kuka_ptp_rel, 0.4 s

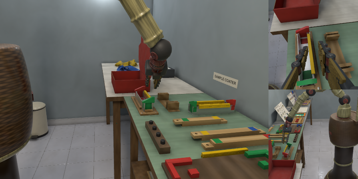R joints 20 41 54 50 70 52 45, 741 -33 131, 38 65 -66, 87 -49 1, 28. Torso joints 412. Base. Camera 135 -795 374, 53 80 -27, 84 -55 1

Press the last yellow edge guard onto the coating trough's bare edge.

PTP_REL {A1 6.82, A2 -4.90, A3 4.27, A4 3.66, A5 9.10, A6 -4.66, A7 -2.37}
GRIP(39.8)
